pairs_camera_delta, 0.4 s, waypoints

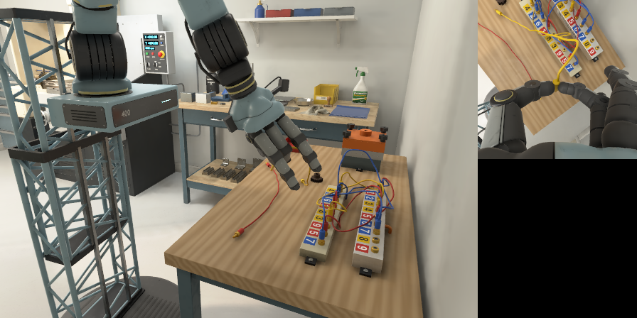R 85 1 722, 43 77 48, 46 27 -85, 5, tips 0 -17 158, 30 94 176, 0 11 162, -30 95 177. Base. Camera 1350, 0 -94 -35

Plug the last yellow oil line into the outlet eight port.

position x=+149 y=+45 z=-37 rotation rx=+11.6 ry=+12.3 rz=-20.0 grip=-5 thumb thumb_x=+0 thumb_y=+18 thumb_z=-13 index index_x=+0 index_y=-1 index_z=+0 middle middle_x=+0 middle_y=-29 middle_z=-22 ring ring_x=+0 ring_y=-1 ring_z=+0 | base forward=+0 left=+0 turn_left=+0.0
